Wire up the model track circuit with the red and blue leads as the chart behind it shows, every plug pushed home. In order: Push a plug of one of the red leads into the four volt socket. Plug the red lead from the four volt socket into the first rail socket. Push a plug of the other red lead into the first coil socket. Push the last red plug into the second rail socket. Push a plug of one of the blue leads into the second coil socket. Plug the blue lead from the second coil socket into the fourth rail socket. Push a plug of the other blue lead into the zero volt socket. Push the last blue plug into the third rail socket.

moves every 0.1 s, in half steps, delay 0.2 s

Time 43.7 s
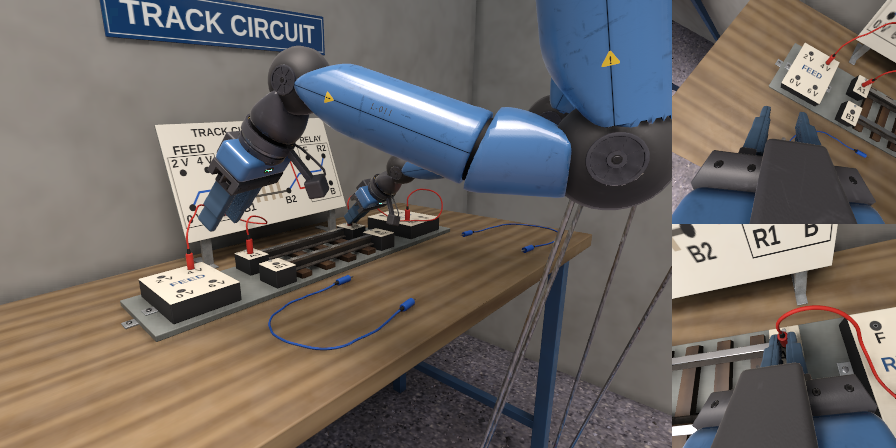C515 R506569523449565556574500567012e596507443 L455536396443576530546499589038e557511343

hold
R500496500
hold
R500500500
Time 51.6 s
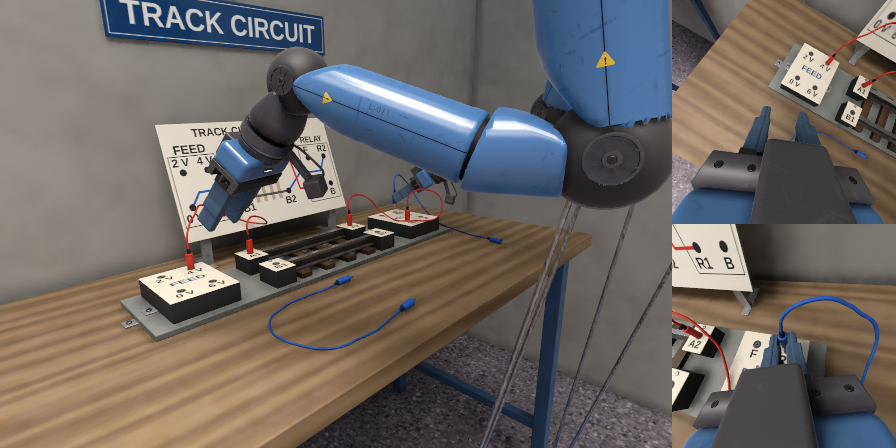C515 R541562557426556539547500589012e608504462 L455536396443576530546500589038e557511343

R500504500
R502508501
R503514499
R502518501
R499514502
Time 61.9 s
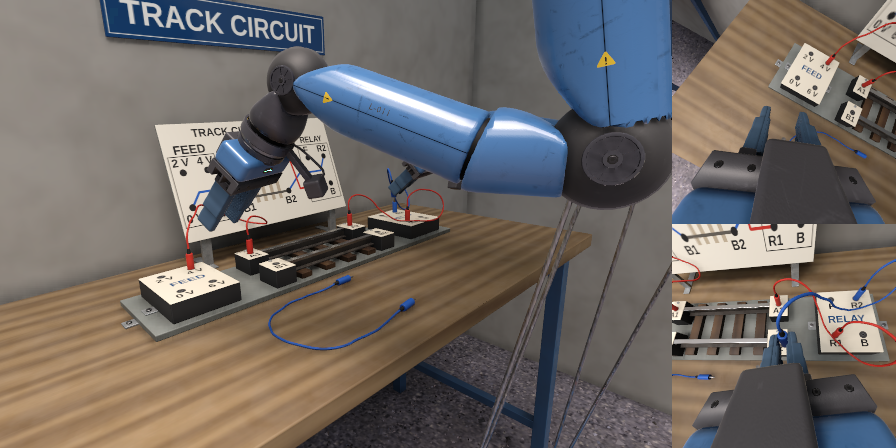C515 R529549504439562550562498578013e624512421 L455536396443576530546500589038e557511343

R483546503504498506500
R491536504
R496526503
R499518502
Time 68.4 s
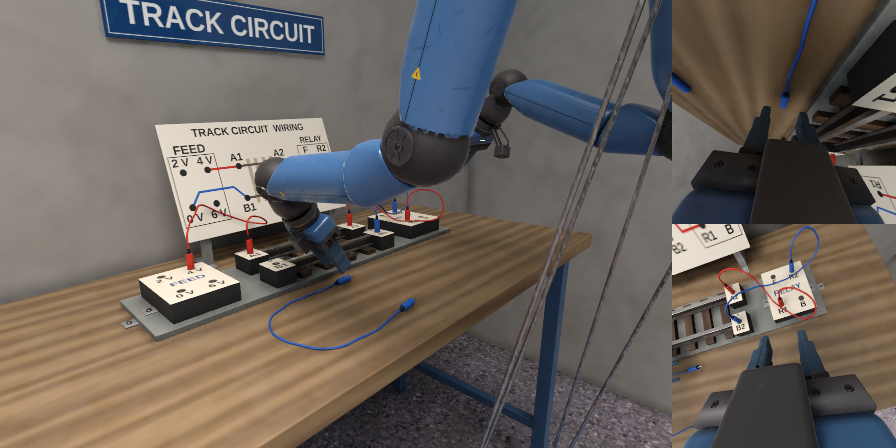C515 R565536504463576553582500557039e631510409 L498577452542583537434500575038e524509371

L506524505
L504512502
L500504500
hold
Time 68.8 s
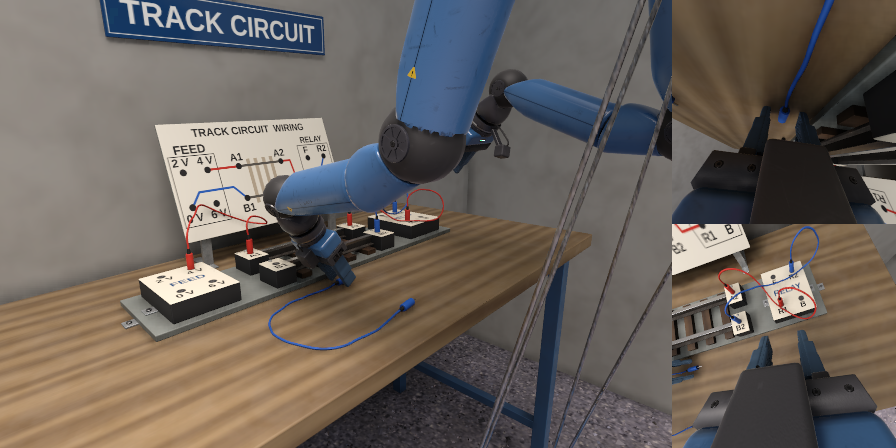C515 R565536504463576553582500557039e631510409 L500583453542583537433500574038e523508373

L500498500500500500462
hold
hold
hold
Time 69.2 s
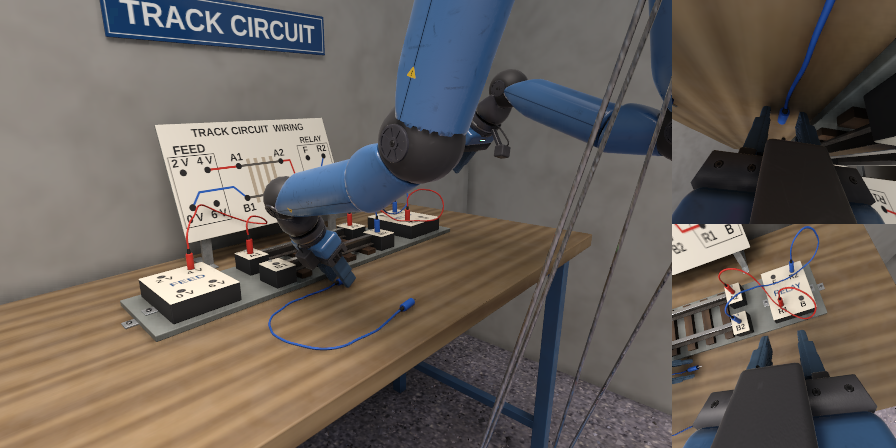C515 R565536504463576553582500557039e631510409 L500583453542583537433500574034e523508373

hold
hold
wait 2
L500480500501500503500
L500456500500500509500
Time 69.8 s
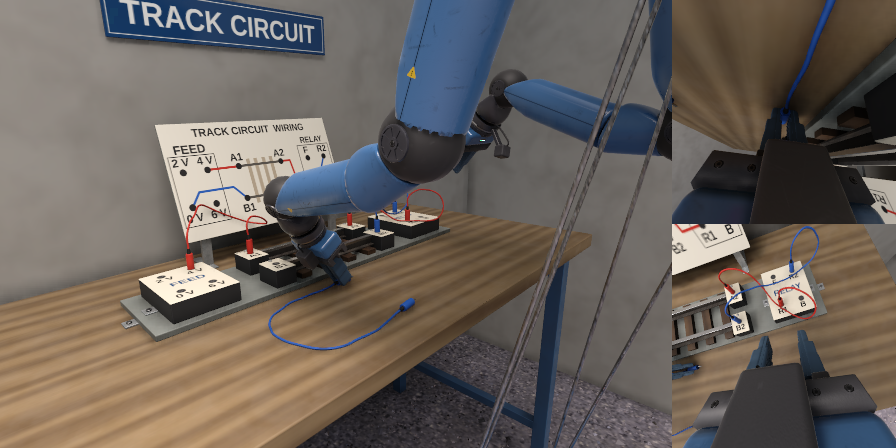C515 R565536504463576553582500557039e631510409 L500583453542583537433500574012e523508373

L501432498500504518500
L496412496501506530500
L477402488501510543500
L457404479498514553500
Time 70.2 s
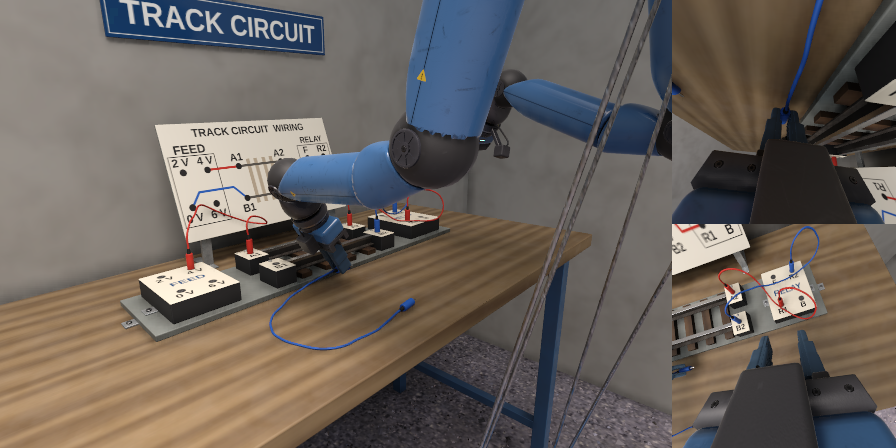C515 R565536504463576553582500557039e631510409 L499574453536586537434495575012e527510369

L431422468495518560500
L409446459492522565500
L394466452489526571500
L388478446486528573500
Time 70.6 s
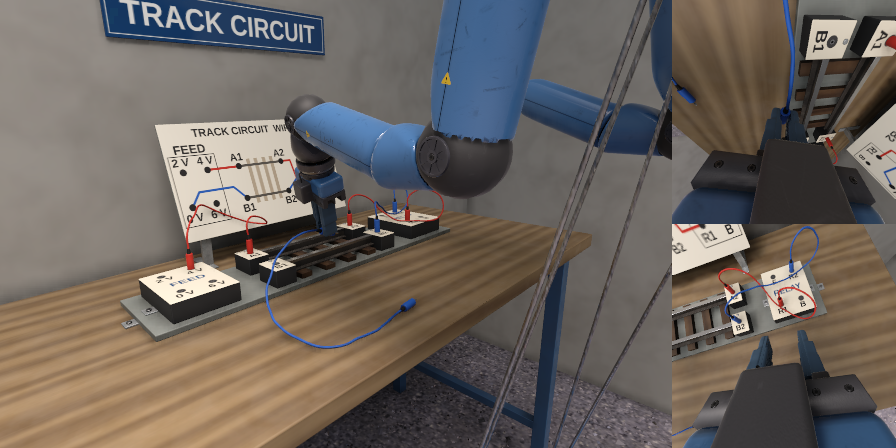C515 R566536504463576553582500557039e631510409 L488553447499594534452470583012e533512362

L386482445480528571500
L386482445477530569500
L385482445473532567500
L385488445473530563500
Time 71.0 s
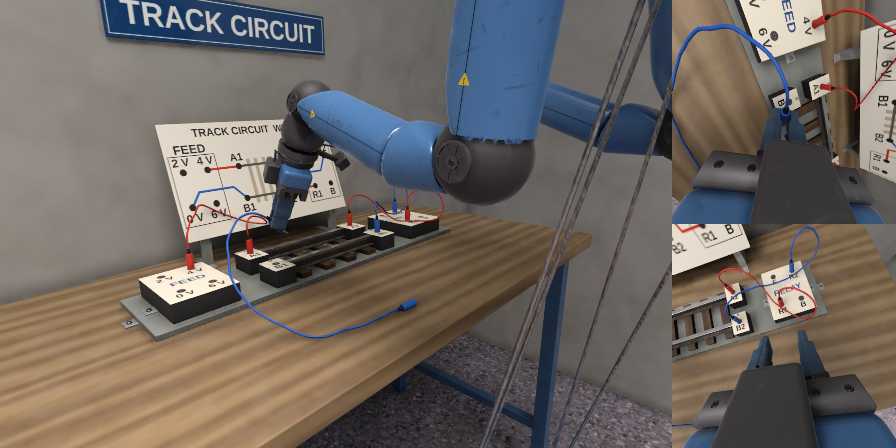C515 R565536504463576553582500557039e631510409 L467548437462588528484464592012e536512357

L386506450472526555500
L395530454474524547500
L419552469479518537500
L451566482485512526500
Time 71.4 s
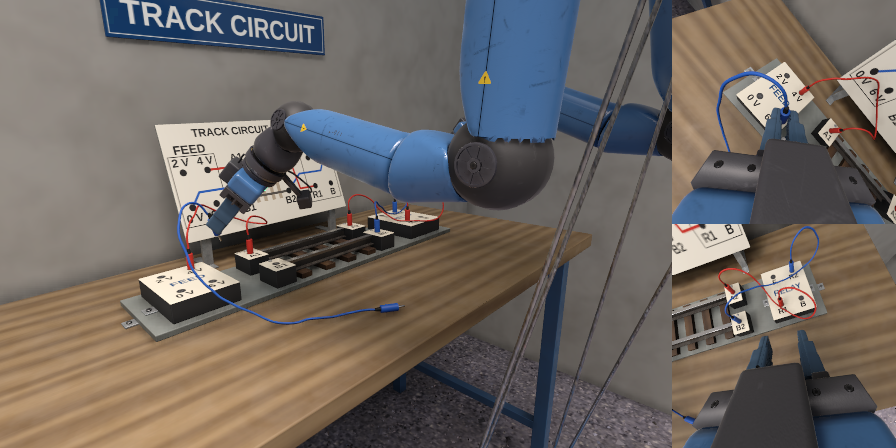C515 R565536504463576553582500557039e631510408 L439547424429565525522487597012e538512354

L477560493491508513500
L489546499
L496532500
L498520499
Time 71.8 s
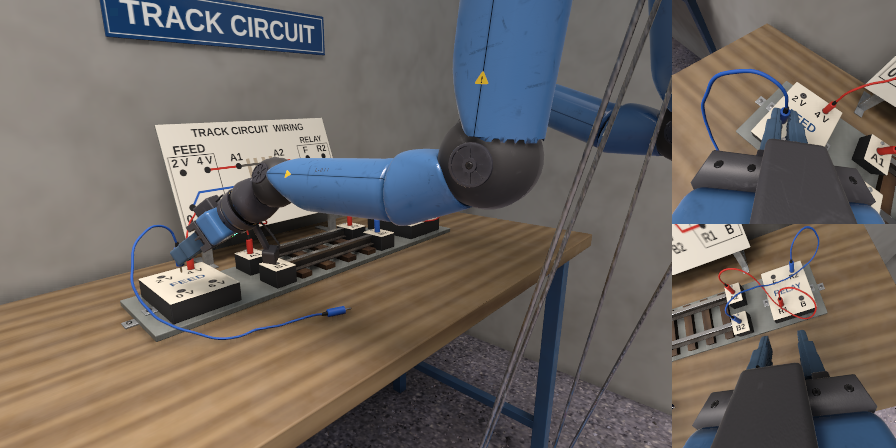C515 R565536504463576553582500557039e631510408 L429559421421556526531500595012e535512356

L500512500
hold
L500502500
hold
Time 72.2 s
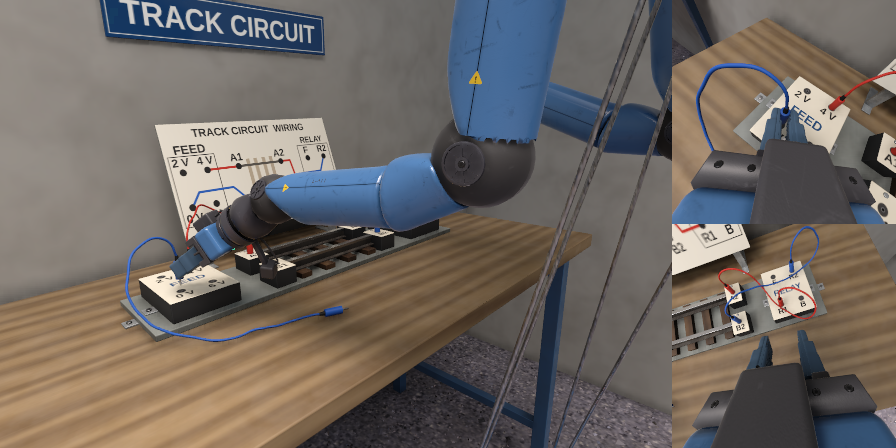C515 R565536504463576553582500557039e631510409 L428563421421556526531500595012e535512356

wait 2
L500502500
L497506501
L497510501
L500510500
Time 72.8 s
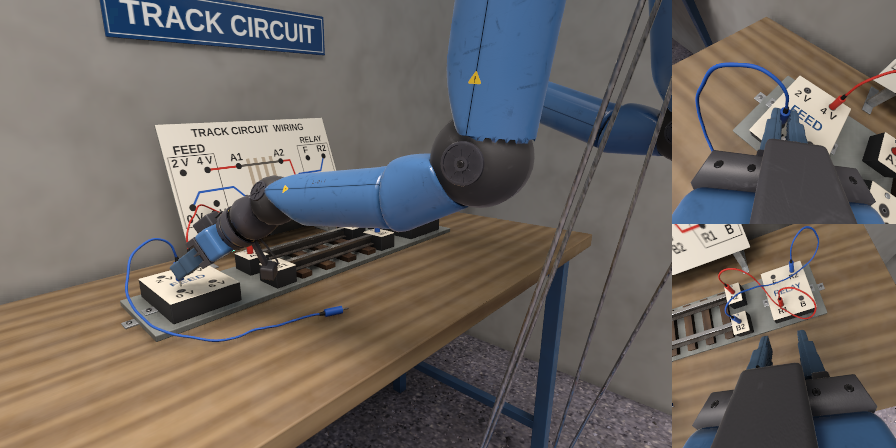C515 R565536504463576553582500557039e631510409 L428564421421556526531500595012e534512357

L500508500
L497508501
L497510501
L499514502
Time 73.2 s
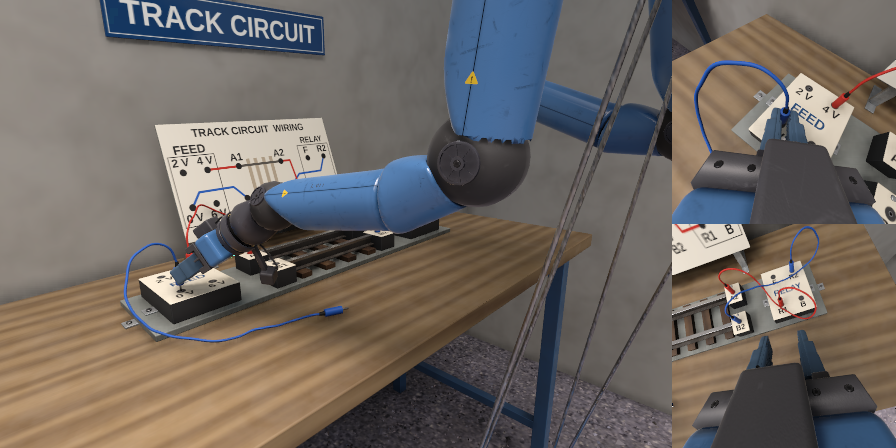C515 R565536504463576553582500557039e631510409 L428566421421556526531500595012e534512357

L500518500
L500518500
L500522500
L500528500
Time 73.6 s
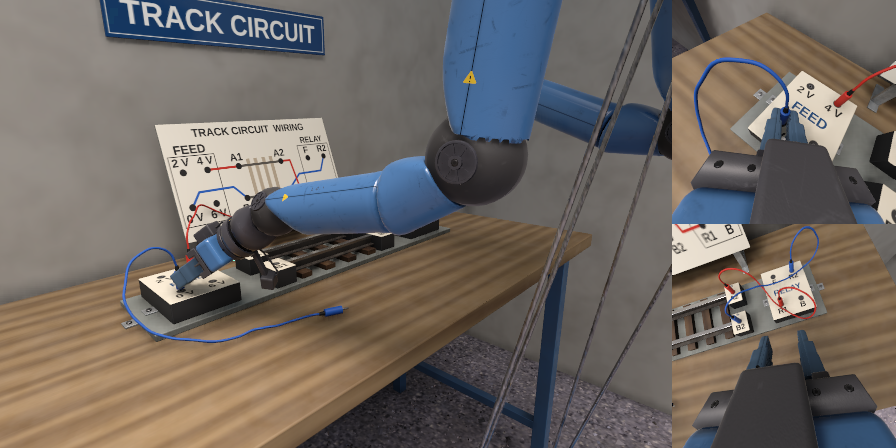C515 R566535504463576553582500557039e631510408 L428568421420555526531500595012e533512357

L500532500
L500530500
L500532500
hold
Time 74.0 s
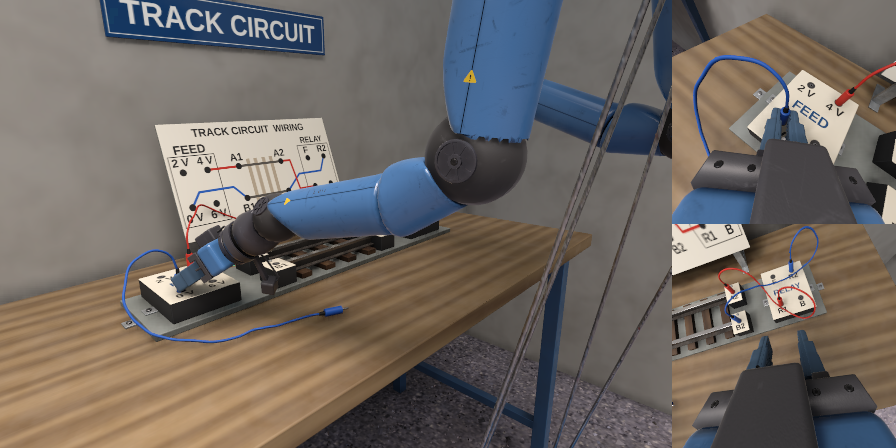C515 R566535503463576553582500557039e631510408 L428569421419553526531500595012e533512358

hold
L500514500
L500500500498500490526
L499496502
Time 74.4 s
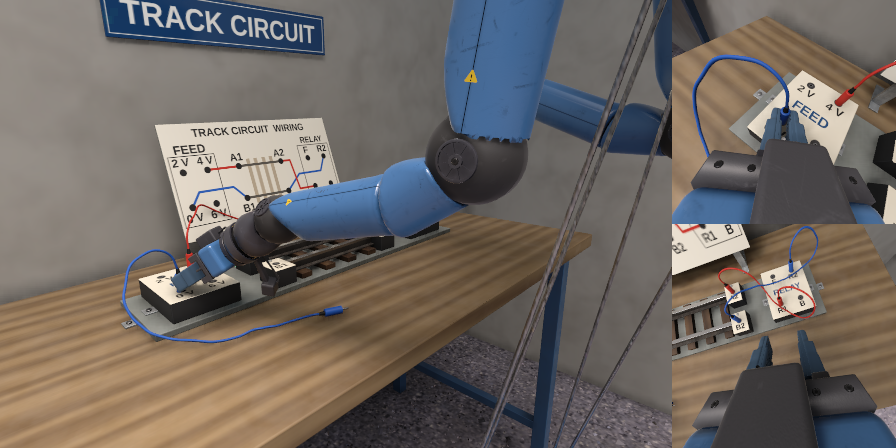C515 R566535503463576553582500557039e631510408 L428569421419552526531500595012e533512358

L499496502499500497500
hold
hold
hold
